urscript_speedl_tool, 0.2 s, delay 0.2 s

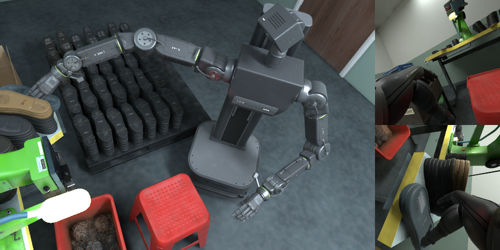R -485 892 749, -72 68 14, -19 0 -98, 79, tips 13 -6 105, 18 86 105, 3 85 106, -10 85 102, -23 84 88. L 373 1124 388, -62 75 -24, 44 58 68, 81, tips 13 10 103, 18 -88 105, 3 -90 105, -10 -90 102, -23 -88 86. Camera 1706, 11 80 59, 99 -14 0

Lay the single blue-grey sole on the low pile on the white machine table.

speedl(in_tool([0.097, -0.027, -0.178, -0.13, 0.11, 0.13]), a=5) # right
rq_move(3) # right
set_thumb([0.000, 0.000, 0.000]) # right
set_index([0.000, 0.000, 0.000]) # right
set_middle([0.000, 0.000, 0.000]) # right
set_ring([0.000, 0.000, 0.000]) # right
set_little([0.000, 0.000, 0.000]) # right
speedl(in_tool([0.001, 0.000, 0.000, 0.00, 0.00, 0.00]), a=5) # left
rq_move(0) # left
set_thumb([0.000, 0.000, 0.000]) # left
set_index([0.000, 0.000, 0.000]) # left
set_middle([0.000, 0.000, 0.000]) # left
set_ring([0.000, 0.000, 0.000]) # left
set_little([0.000, 0.000, 0.000]) # left
